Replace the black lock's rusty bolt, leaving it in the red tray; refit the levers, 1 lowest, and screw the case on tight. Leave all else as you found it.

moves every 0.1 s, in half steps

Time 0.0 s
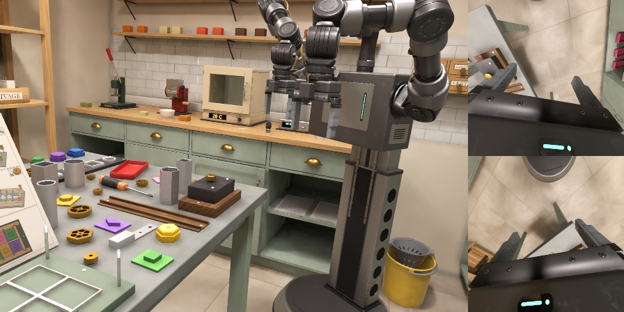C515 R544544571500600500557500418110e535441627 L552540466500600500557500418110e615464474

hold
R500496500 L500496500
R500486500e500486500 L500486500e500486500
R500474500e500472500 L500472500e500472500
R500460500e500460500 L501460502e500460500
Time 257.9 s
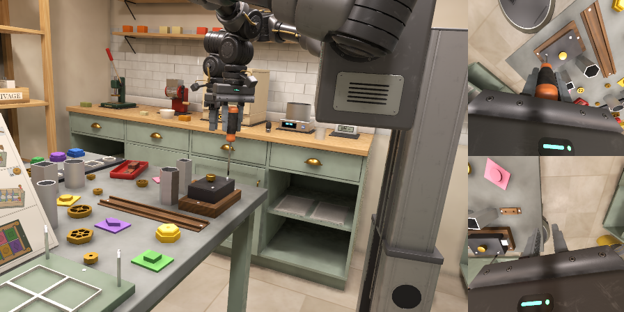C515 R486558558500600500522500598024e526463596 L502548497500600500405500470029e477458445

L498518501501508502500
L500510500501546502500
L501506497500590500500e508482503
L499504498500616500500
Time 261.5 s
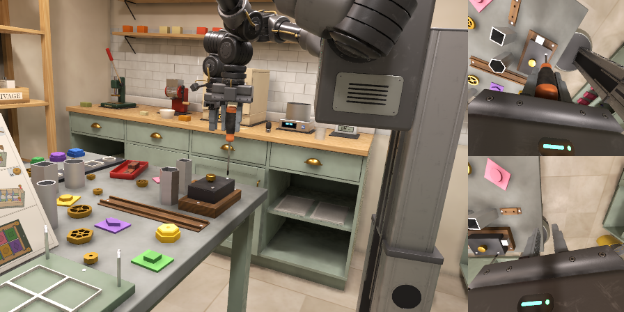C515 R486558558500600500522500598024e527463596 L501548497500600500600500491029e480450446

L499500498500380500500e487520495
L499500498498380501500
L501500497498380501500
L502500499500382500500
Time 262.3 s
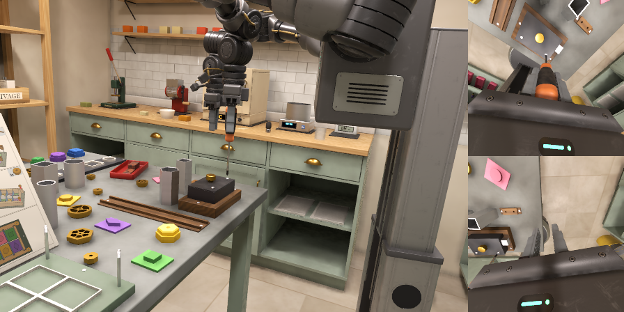C515 R486558558500600500522500598024e526463596 L501547497500600500494500600029e477457445

L502500499500382500500
L499500498500382500500e500500500
L500500500500380500500e503496503
L500500500500380500500
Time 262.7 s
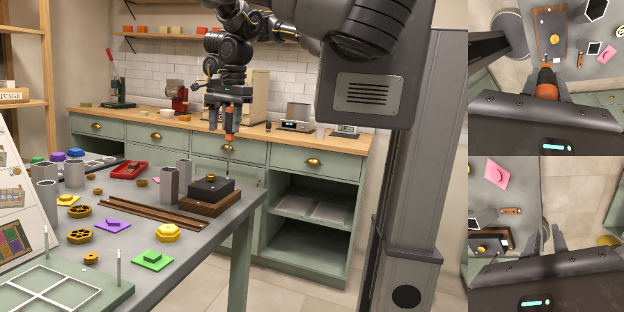C515 R486558558500600500522500598024e527463596 L501548496500600500421500562029e477456445

L502500499500378500500e503496501
L502504499500380500500e501500502
L502510499500388500500
L503516501500428500500
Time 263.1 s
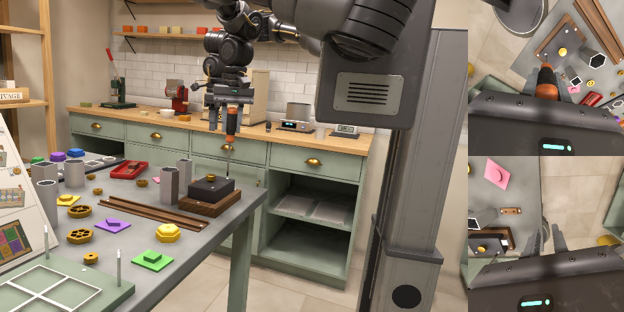C515 R486558558500600500522500598024e527463596 L502549497500600500402500482029e477458445

L499518498500480500500
L499512498500542500500
L499506498500590500500e507482501
L499506498500616500500
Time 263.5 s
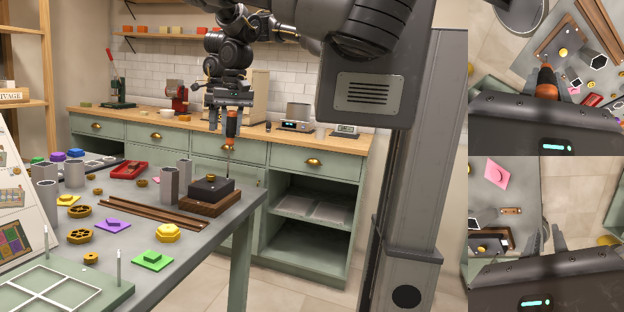C515 R486558558500600500522500598024e526463596 L501550497500600500400500501029e477458446

L500506500500622500500
L500506500500622500500
L500506500500622500500
L500506500500622500500
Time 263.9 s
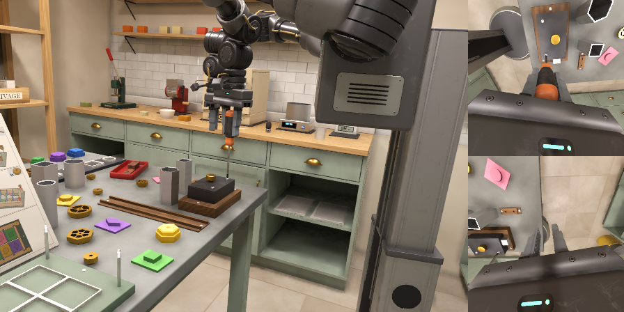C515 R486558558500600500522500598024e527463596 L501550497500600500435500576029e479454446

L500506500500622500500
L500506500500622500500
L500506500500622500500
L500506500500622500500e519474509
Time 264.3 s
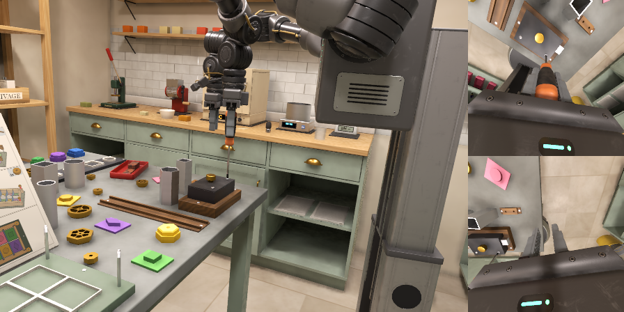C515 R486558558500600500522500598024e527463596 L501550497500600500515500599029e481449447

L500506500500622500500
L500506500501622502500e509490507
L500506500501622502500
L500506500500622500500e498506501
